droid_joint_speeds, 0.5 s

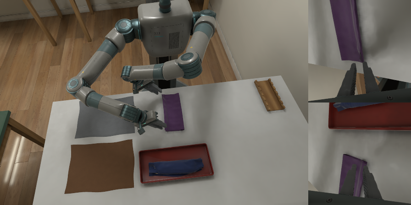R joints 76 44 -77 104 -78 64 -124, 598 -94 924, 0 60 -80, -3 -80 -60, 18. L joints 102 -21 -107 97 114 -102 111, 358 -90 923, 0 60 -80, -3 -80 -60, 18. Torso joints 664. Base. Camera 1036 -133 1934, -51 1 -86, 11 99 -6

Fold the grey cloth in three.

[0.21, -0.02, -0.02, 0.02, -0.01, 0.27, 0.14, 0.84, 0.12, 0.11, 0.19, 0.08, 0.02, 0.10, -0.01, 0.84, -0.002, 0.000, 0.000, 0.000]
